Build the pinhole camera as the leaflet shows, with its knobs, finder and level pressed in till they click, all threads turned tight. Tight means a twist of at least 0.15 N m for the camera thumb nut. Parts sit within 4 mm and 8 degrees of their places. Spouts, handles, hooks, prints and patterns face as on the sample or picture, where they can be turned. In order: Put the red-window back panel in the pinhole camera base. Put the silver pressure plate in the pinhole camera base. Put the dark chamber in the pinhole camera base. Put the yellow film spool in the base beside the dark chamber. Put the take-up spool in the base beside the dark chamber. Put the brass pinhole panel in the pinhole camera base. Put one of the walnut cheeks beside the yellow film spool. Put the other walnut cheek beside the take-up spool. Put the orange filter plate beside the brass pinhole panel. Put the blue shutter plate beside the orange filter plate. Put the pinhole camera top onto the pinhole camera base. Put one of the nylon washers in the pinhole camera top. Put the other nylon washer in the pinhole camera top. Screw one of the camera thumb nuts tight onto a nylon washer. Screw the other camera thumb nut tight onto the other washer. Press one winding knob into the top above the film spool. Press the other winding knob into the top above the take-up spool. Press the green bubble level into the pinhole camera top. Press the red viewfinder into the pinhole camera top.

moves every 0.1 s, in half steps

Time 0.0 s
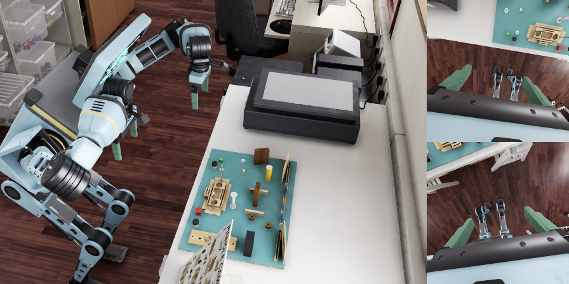C540 R437745532500600500471500404110e412711463 L495746603500600499471499404110e474715674

hold
R498494500e524524501 L498494500e514520495
R498478502e560552511 L498478498e531542484
R500466500e571556522 L500464498e529534477
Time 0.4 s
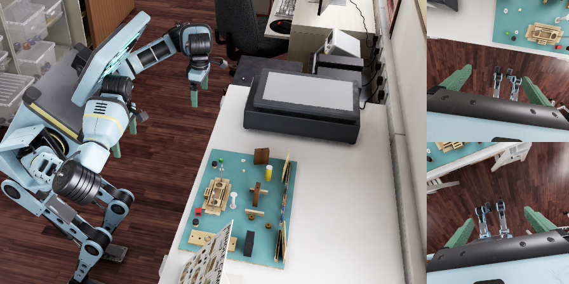C540 R436742532500600500471500404110e418716464 L495743603500600499471499404110e477719672

R502460500e545522520 L502458500e513500485
R500462500e512486509 L500460502e500474494
R498474500e498474502 L500474500e496472500
R500492498
